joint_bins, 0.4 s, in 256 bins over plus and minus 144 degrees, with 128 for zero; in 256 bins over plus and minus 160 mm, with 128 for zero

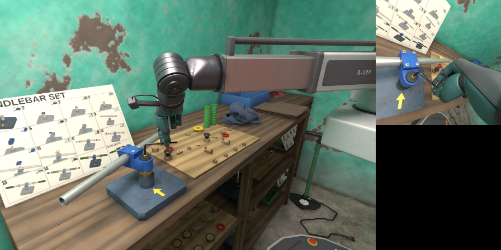R joints -74 90 208 -36 -96 89, 338 626 165, -4 -9 -100, 95 -32 -1, 0, tips 15 39 122, 24 55 121, 7 54 123, -8 29 64, -17 31 57. Torso joints 687. Base. Camera -169 892 433, 78 -52 -36, -55 -83 2

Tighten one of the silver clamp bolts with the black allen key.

128 128 126 128 129 127 0 128 128 128 128 128 128 128 128 128 128 128 128 128 128 128 128 128 128 128
